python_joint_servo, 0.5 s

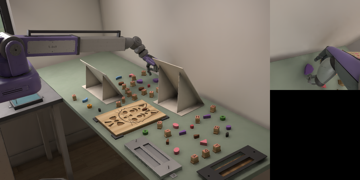R joints -13 76 293 -37 -62 76, 865 100 53, 0 0 -100, 66 -75 0, 28, tips 15 15 122, 15 80 123, 6 37 87, -9 31 78, -18 32 70. Torso joints 702. Base. Camera -75 -1682 883, 37 83 -42, 89 -44 -9
arm.servo_j([-0.232, 1.325, 0.293, -0.645, -1.084, 1.325])
arm.gripper.move(0.028)
arm.move_thumb(0.015, 0.015, 0.122)
arm.move_index(0.015, 0.080, 0.123)
arm.move_middle(0.006, 0.037, 0.087)
arm.move_ring(-0.009, 0.031, 0.078)
arm.move_little(-0.018, 0.032, 0.070)
torso.move(0.702)
base.move(0.000, 0.000, 0.000)

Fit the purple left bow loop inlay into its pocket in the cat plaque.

arm.servo_j([-0.231, 1.287, 0.301, -0.657, -1.052, 1.350])
arm.move_thumb(0.015, 0.016, 0.122)
